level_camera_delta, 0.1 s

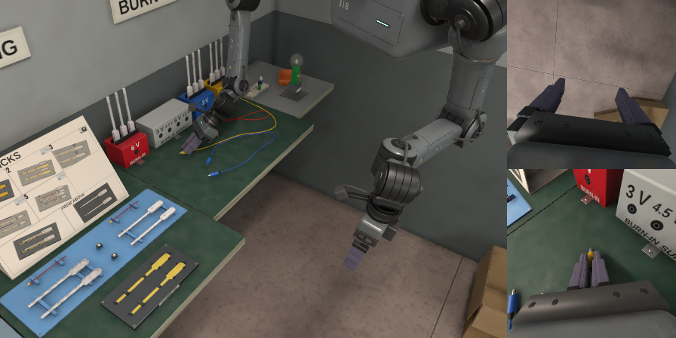R -218 900 1206, -66 70 -27, -38 0 92, 11. L 248 731 621, -14 99 7, 56 2 83, 94. Base. Camera 1719, 1 63 77, 100 -2 0

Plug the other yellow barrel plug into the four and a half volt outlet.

R500497500500501500489 B500500500
